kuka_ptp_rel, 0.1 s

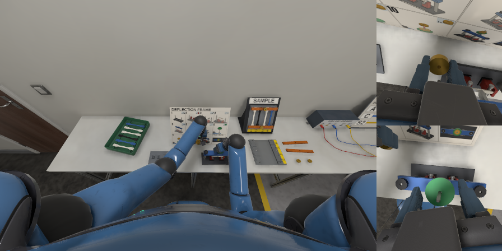R joints 1 -5 121 5 -98 -15, 453 -202 169, 30 8 -95, 26 -96 0, 66. L joints -32 32 60 0 -92 32, 540 -69 106, 0 0 -100, 1 -100 0, 34. Torso joints 830. Base. Head 0 54. Camera 104 0 896, 59 0 -81, 0 -100 0

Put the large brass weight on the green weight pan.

R: PTP_REL {A1 0.02, A2 0.50, A3 0.45, A4 0.02, A5 -0.95, A6 0.06}
L: PTP_REL {A1 0.01, A2 0.05, A3 -0.12, A4 0.00, A5 0.06, A6 -0.01}
L: GRIP(0.0)
